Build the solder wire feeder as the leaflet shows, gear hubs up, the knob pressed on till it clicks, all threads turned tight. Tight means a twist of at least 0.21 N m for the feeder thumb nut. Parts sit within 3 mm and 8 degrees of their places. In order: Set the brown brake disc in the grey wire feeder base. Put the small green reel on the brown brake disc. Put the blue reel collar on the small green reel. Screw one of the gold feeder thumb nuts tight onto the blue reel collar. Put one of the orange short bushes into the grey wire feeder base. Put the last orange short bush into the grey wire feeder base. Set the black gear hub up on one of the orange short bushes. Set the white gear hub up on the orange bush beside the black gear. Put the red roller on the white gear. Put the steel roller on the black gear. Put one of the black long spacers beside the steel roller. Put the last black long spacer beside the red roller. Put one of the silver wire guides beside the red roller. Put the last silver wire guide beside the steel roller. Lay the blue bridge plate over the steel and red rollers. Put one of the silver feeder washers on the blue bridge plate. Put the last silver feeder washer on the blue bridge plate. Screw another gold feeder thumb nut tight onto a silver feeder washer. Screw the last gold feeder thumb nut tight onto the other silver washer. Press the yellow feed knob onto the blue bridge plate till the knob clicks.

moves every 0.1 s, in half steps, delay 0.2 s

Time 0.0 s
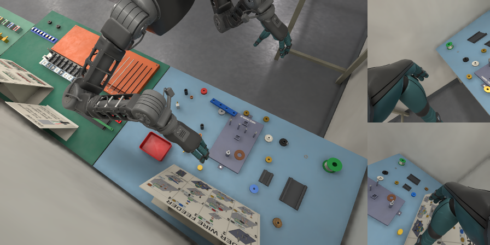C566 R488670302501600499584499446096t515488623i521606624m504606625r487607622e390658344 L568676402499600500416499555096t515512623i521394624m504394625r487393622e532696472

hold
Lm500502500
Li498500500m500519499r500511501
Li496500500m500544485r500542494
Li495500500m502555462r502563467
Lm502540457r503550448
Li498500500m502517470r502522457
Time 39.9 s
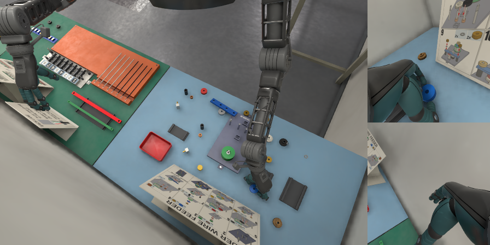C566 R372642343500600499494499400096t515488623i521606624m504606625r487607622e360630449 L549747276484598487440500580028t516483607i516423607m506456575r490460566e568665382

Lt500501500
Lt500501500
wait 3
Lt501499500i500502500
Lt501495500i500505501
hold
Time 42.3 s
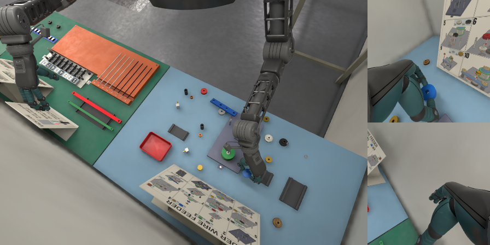C566 R372642343500600499494499400096t515488623i521606624m504606625r487607622e360630450 L537725292484598487440501580018t518477607i517431608m506456565r490458557e575671398

L444488577
L453498568m500499499r500499499
L466508548
L476518531
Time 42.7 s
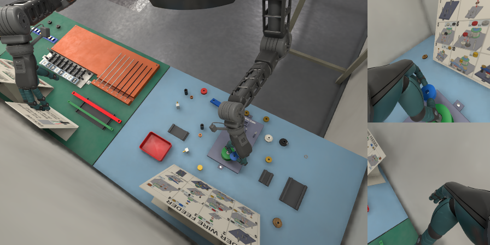C566 R372642343500600499494499400096t515488623i521606624m504606625r487607622e360630449 L527722308484598487439501580018t518477607i517432608m506456563r490457556e574674408

L487516515
hold
hold
hold
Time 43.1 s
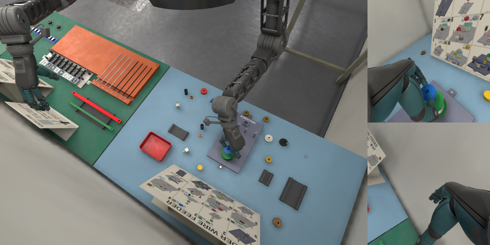C566 R372642343500600499494499400096t515488623i521606624m504606625r487607622e360630449 L523724313484598487440500580019t518477607i517432608m506455563r490457555e573675411

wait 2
L504502498500500498500
L506506498498500496500
L506508498
L504510500
L502512500
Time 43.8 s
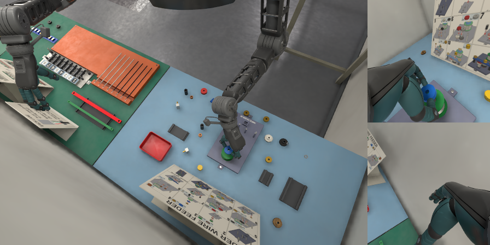C566 R372642343500600499494499400096t515488623i521606624m504606625r487607622e360630449 L524725312485598487440502580019t518477607i517432608m506455563r490457555e573675411

L500514500
L500512500
L500512500
L500512500
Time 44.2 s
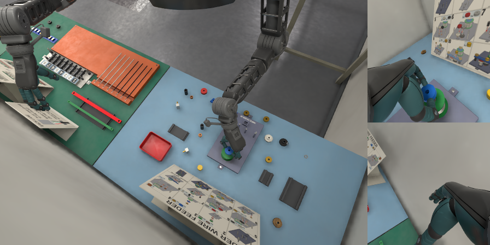C566 R372642343500600499494499400096t515488623i521606624m504606625r487607622e360630449 L525728312485598487440502580019t518477607i517432608m506455563r490457555e573675411

L500512500
L500512500
L500512500
L500512500
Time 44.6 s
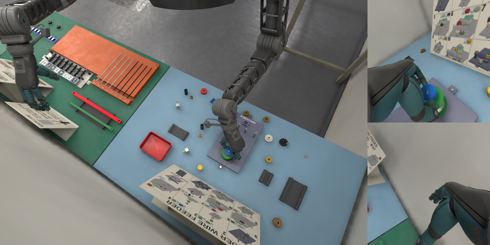C566 R372642343500600499494499400096t515488623i521606624m504606625r487607622e360630449 L525730312485598487440502580019t518477607i517432608m506455563r490457555e572675411

L500514500
L500516500
L500510498
L500506500
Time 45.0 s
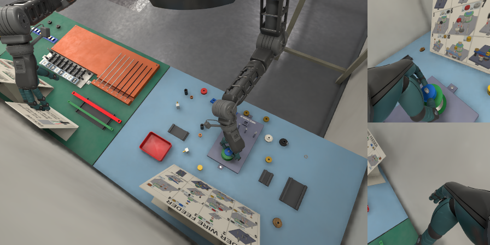C566 R372642343500600499494499400096t515488623i521606624m504606625r487607622e360630450 L525733312485598487440502580018t518477607i517432608m506455563r490457555e572675411

Lt498492497i502511495
hold
hold
Lt499495498i501507497
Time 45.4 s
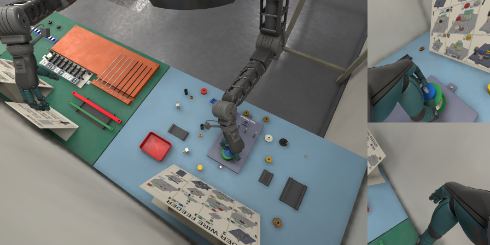C566 R372642343500600499494499400096t515488623i521606624m504606625r487607622e360630450 L525733312485598487440502580018t517477607i517431608m506455563r490457555e572675411

L502502500t500499500i500502500
Lt500502500i500499500
L502498500t500504501i500496500
L500484500t499507501i499492500m500500501r500501501
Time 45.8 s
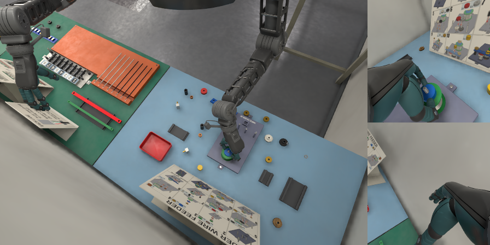C566 R372642343500600499494499400096t515488623i521606624m504606625r487607622e360630450 L525733312485598487440502580019t518477607i517431609m506455563r490457555e572675411

L500468500t498514510i498484508m500501505r500502505e510498496
L500456500t497510507i498488508m500501506r500502507
L500456500t498505504m500500506r500502507
L500472502t498501501i500500501m500500506r500501505
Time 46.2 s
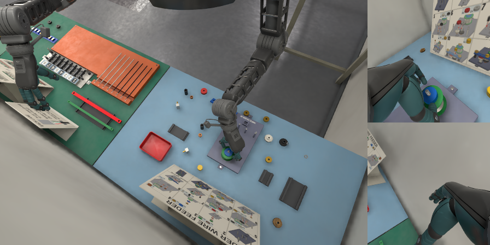C566 R372642343500600499494499400096t515488623i521606624m504606625r487607622e360630449 L525728312485598486440502580039t516490614i515416616m506456567r490459560e573675411

L498488500t500500501m500500505r500500503
L500498500r500500502
Lm500500502
hold
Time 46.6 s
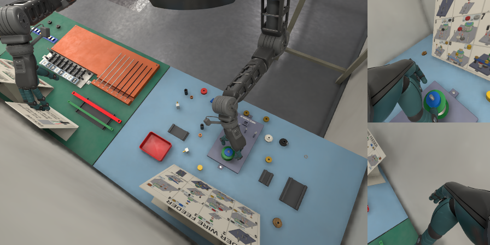C566 R372642343500600499494499400096t515488623i521606624m504606625r487607622e360630449 L525724312485598487440502580040t515490616i515416617m506456573r490460565e573675411

Lt500501500i500499501
Lt501505504i502494505m499499511
Lt503512508i504486508m499486535
Lt500517507i505485506m499464546
Lt498514503i506490503m501443536
Lt500508500i505496501m501457515
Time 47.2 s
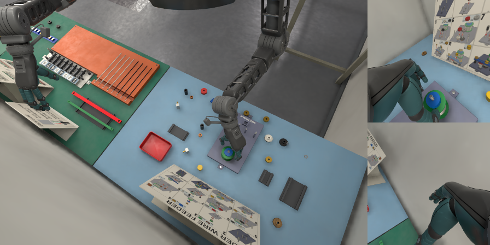C566 R372642343500600499494499400096t515488623i521606624m504606625r487607622e360630449 L525724312485598487440502580057t517500622i517404624m505451600r490460566e573675411

Lt500504500i503496500m501475502
Lm501489499
Lt499502500
Lm500497500
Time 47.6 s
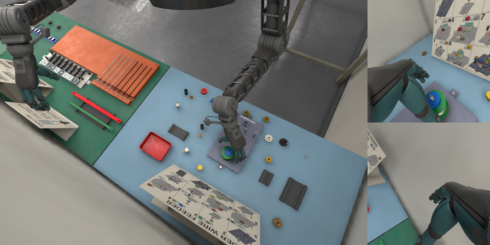C566 R372642343500600499494499400096t515488623i521606624m504606625r487607622e360630449 L525724312485598487440502580096t516511623i523396625m506397625r490460566e573675411

hold
hold
L510480498500500498500t500487501i501512500m500513500
L526462495502500496500t500486501m500512500
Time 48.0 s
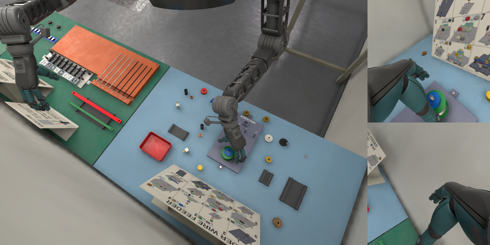C566 R372642343500600499494499400096t515488623i521606624m504606625r487607622e360630449 L525724312485598487440502580096t515513623i523396625m506394625r490460566e573675411

L563472491506500492500t500486501i500511500m500512500
L593498487508500492500i500511500m500512500e550484496
L611522485508500490500i500513500m500512500e558480497
L611532485508500490500t500498498i500511500m500512500
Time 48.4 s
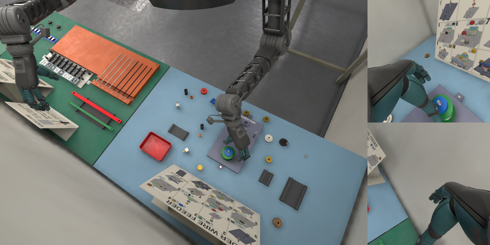C566 R372642343500600499494499400096t515488623i521606624m504606625r487607622e360630449 L533719311489599489440502580074t515497627i524409625m506408625r490460566e579673410

L607540485508500490500t500491500i500511500m500512500
L601544487508500492500t500489500i500505500m500505500
L591546488508500492500t500489500i500504500m500505500
L573546490506498492500t500499500m500501500
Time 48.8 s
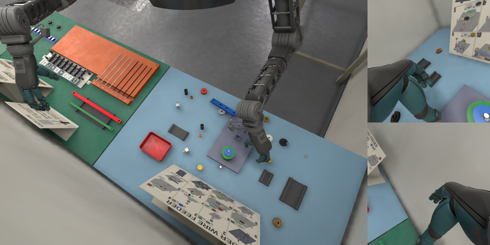C566 R372642343500600499494499400096t515488623i521606624m504606625r487607622e360630450 L555726308495600495440501580051t515491625i524425626m506424625r490460566e589669410

L546542492504498494500t500498499i500504499m500505499
L528536495504500496500t500496500i500501500m500502500
L512522499m500501500
L504508500500500498500t500498500
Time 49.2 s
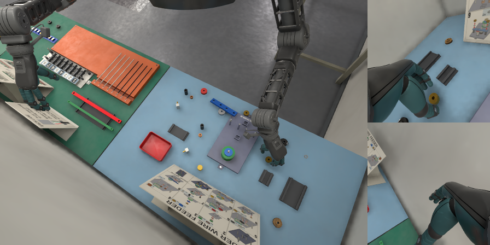C566 R372642343500600499494499400096t515488623i521606624m504606625r487607622e360630450 L568735307499600499439500580042t515484624i524428625m506427625r490460566e590668408

Lt500493499i500504499m500503499r500500499
Lt500498500i500499500m500499500r500500501
Li500499500r500500501
L500502500m500498501
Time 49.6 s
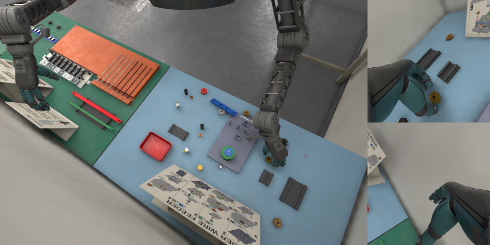C566 R372642343500600499494499400096t515488623i521606624m504606625r487607622e360630450 L569737307500600500440500580034t515478624i524429625m506429625r490460565e590668408

L498506500t500501500
L498510500e502498496
L498510500
L502512500
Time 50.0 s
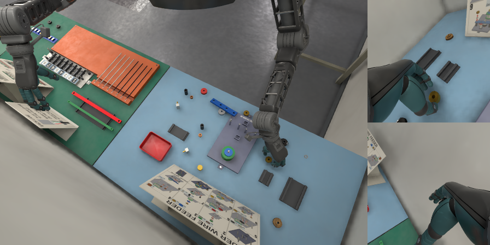C566 R372642343500600499494499400096t515488623i521606624m504606625r487607622e360630449 L569738307500600500440500580037t515479624i524427625m506427625r490460566e590668408

L502512500
L500512500
L500512500
L500510500
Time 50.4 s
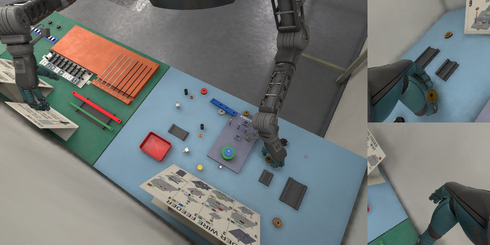C566 R372642343500600499494499400096t515488623i521606624m504606625r487607622e360630449 L569741307500600500440500580037t515479624i524427625m506427626r490460566e590668408

L500506500
hold
hold
hold
Lt500495500i500505500m500505500
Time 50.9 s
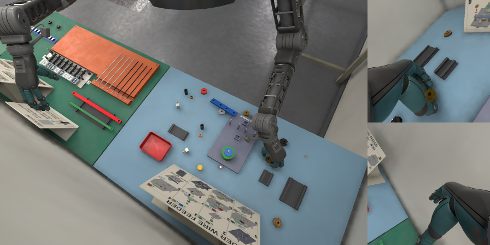C566 R372642343500600499494499400096t515488623i521606624m504606625r487607622e360630449 L569742307500600500440500580037t515479624i524428625m506427626r490460566e589669407

hold
Li500505500m500506500
Lt500496500i500505500m500506500
Lt500496500i500505500m500506500
Lt500496500i500505500m500506500
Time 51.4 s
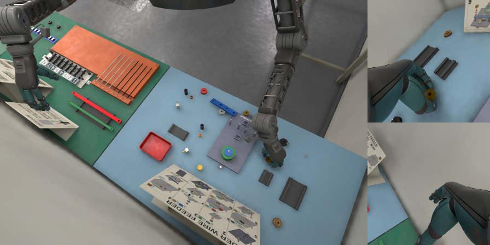C566 R372642343500600499494499400096t515488623i521606624m504606625r487607622e360630450 L569742307500600500440500580025t515474624i524434625m506434626r490460566e589669407

Lt500499500i500501500m500502499
Lt501492498i499503499m500504498r500500498
Lt501485496i499506498m500506497r500500497
Lt501482495i499508498m500507497r500500497
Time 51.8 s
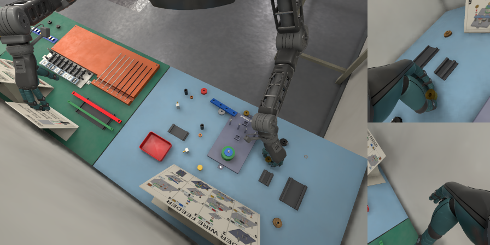C566 R372642343500600499494499400096t515488623i521606624m504606625r487607622e360630450 L569742307500600500440500580022t515473625i524436626m506437626r490460566e589669407

L496490500t501482495i499509498m500509497r500500497
L488470501500502500500i498509497r500500497
L468450504500506500500r500500497
L437438509500508500500t502483495m499509496r500500497
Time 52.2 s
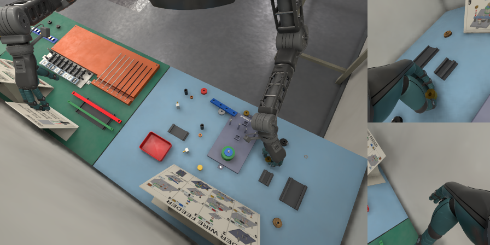C566 R372642343500600499494499400096t515488623i521606624m504606625r487607622e360630450 L568740307500600500440500580019t515471624i524436626m507437626r490460562e589669408

L411438512500510500500
L395442513500512500500r500499497e475510489
L393446513500512500500e469510484
L393450513502510500500e461510482
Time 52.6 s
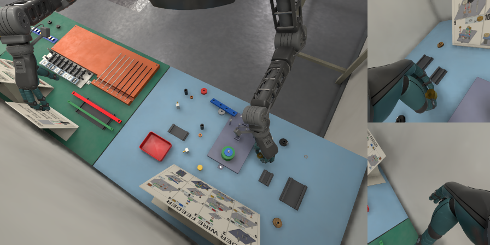C566 R372642343500600499494499400096t515488623i521606624m504606625r487607622e360630449 L552727309500600500445500584019t515471624i523437625m506438625r490459558e587670408

L397458515502510500500m500508497r500499499
L405468513500510500500
L423482510500508500500
L446502507500506500500r500499499
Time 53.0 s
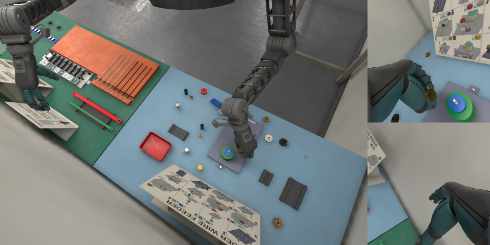C566 R372642343500600499494499400096t515488623i521606624m504606625r487607622e360630450 L530718312500600500452500588019t515471624i523437625m506437625r490458556e578672405

L468512502
hold
L498502500
hold
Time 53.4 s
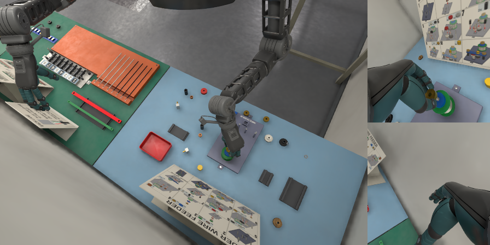C566 R372642343500600499494499400096t515488623i521606624m504606625r487607622e360630450 L524719313501600500454500589019t515471624i523437625m506437625r490457556e573673404

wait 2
L500502500502500502500
L502506500504500504500
L502508500
L502510500
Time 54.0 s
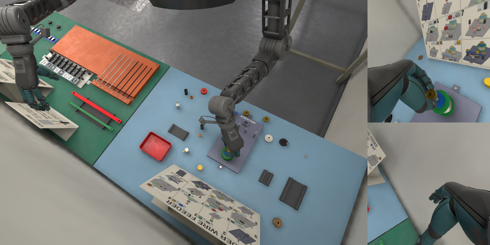C566 R372642343500600499494499400096t515488623i521606624m504606625r487607622e360630450 L524720313500600501454499589019t515471624i523437625m506437625r490457556e574673404

L500512498
L498512498
L500500500
hold
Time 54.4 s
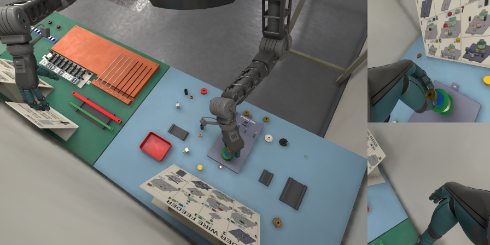C566 R372642343500600499494499400096t515488623i521606624m504606625r487607622e360630450 L524722313499600501454498589019t515471624i523437625m506438625r490457556e573673404

hold
hold
hold
hold
hold
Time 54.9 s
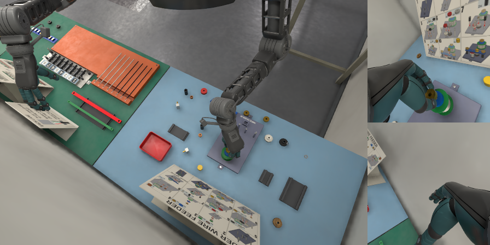C566 R372642343500600499494499400096t515488623i521606624m504606625r487607622e360630450 L524721313499600501454498589019t515471624i523436625m506437625r490457556e573673404

hold
L498498500
L498502500502500498500
L498506500
L500512500
L500514502
L500514500
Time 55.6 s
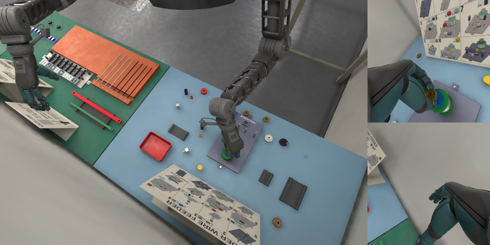C566 R372642343500600499494499400096t515488623i521606624m504606625r487607622e360630450 L524722313500600502454498589019t515471624i523437625m506437625r490457556e573673404

L498512500
hold
L498504502
hold
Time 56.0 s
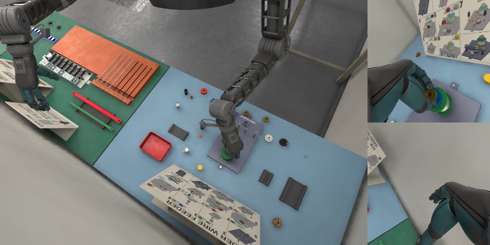C566 R372642343500600499494499400096t515488623i521606624m504606625r487607622e360630450 L524724313500600502454498589020t515472624i524436625m506437626r490457556e573673404

hold
L498502502t500491498i500504499m500504499
Lt499500500i500501500m500501500
L498500502498502500500t500502500i500498500m500498500
L498498502496502500500t500504500i500496500m500496500
L502500494t500510500i500489500m500488500r500501502
L509500482t500509500i500488500m500487499r500502506
L525498479t500505500i500493500m500491499r500503507
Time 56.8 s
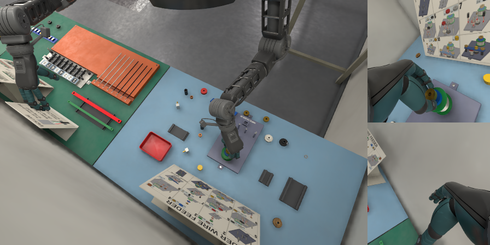C566 R372642343500600499494499400096t515488623i521606624m504606625r487607622e360630450 L524724313500600500455499589030t515477625i524431625m506431626r490457556e573673404

L537498486i500499500m500498500r500502506
L537500482r500500504
L528500467t500495499m500502500r500500503
L508498454t500493499m500501500
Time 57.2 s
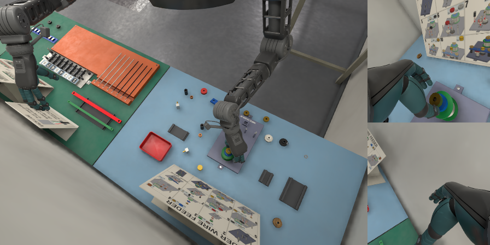C566 R372642343500600499494499400096t515488623i521606624m504606625r487607622e360630450 L530724309500600501455499589049t513488625i523425625m506424625r490460564e575672403

L490498453t503490499r500500501
L467496470498498500500t507490500
L452498494t509494500
L459502520t503500501
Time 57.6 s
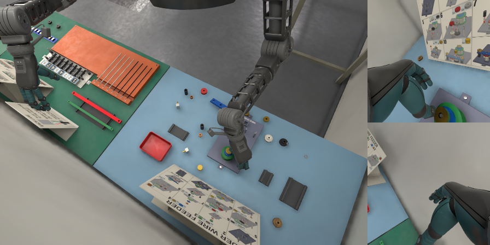C566 R372642343500600499494499400096t515488623i521606624m504606625r487607622e360630450 L529724302500600500455500589039t513479624i523425625m506424625r490460566e572671398

L476502533t500504501e499504514
L498502538t498505501
L516502535t498504500
L531502524t496505500
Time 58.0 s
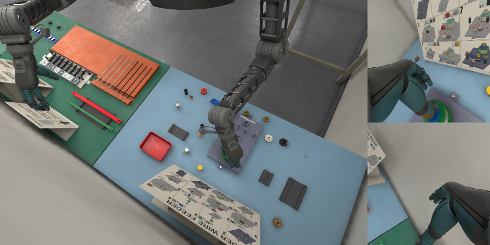C566 R372642343500600499494499400096t515488623i521606624m504606625r487607622e360630450 L523724307500600500454500589039t518478624i523425625m506425625r490460566e571672400

L544502508t494504500
L541500484t493501500
L532500468t494496499
L510498456t497493499
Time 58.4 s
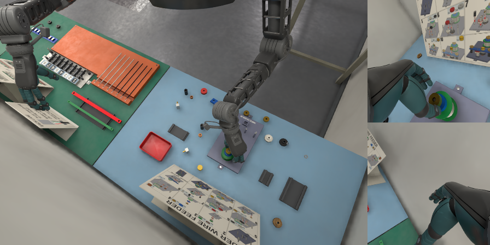C566 R372642343500600499494499400096t515488623i521606624m504606625r487607622e360630450 L529725309500600501454500589049t515489625i523425625m506425625r490460566e575672403

L490498455t501491499
L468496468t505491500
L454496490t509493501
L455502518t510498501
